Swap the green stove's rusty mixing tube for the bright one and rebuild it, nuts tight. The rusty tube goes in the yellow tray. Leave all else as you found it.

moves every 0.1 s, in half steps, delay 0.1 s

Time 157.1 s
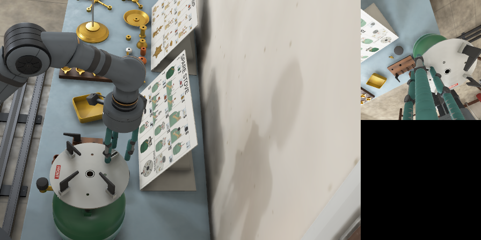C549 R499775446495600494530496405048e450678438

R496512499
R496514501
R498512500
R498506500
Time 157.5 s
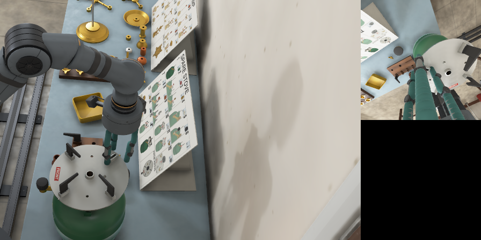C549 R499778447495600494530496405048e451679438

hold
hold
R498504499
R498510499
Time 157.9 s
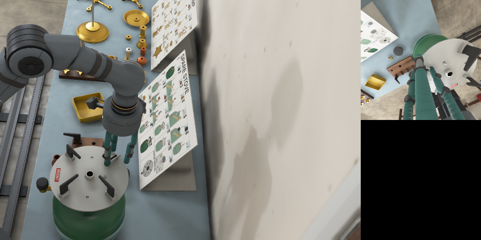C549 R499779447495600494530496405048e451679438

R498512500
R498510500
R496506501
hold
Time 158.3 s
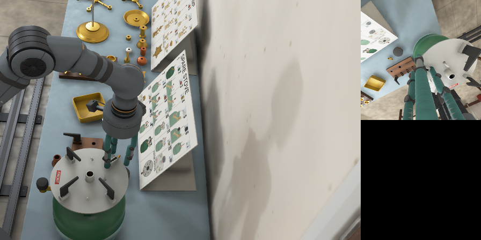C549 R499782447495600494530496405048e452680438

hold
R498502499500500500512
hold
hold
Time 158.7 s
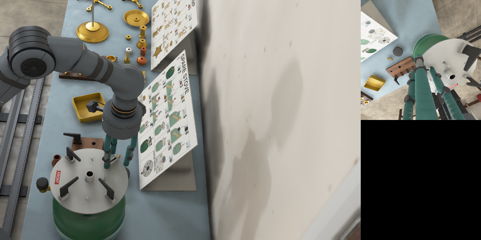C549 R499782447495600494531496405052e452680438

hold
hold
hold
R500484500
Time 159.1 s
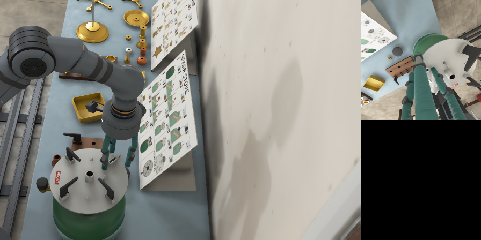C549 R499782446494600494530496405060e452680438

R500458500
R499430502
R493410504
R479404514500500500500
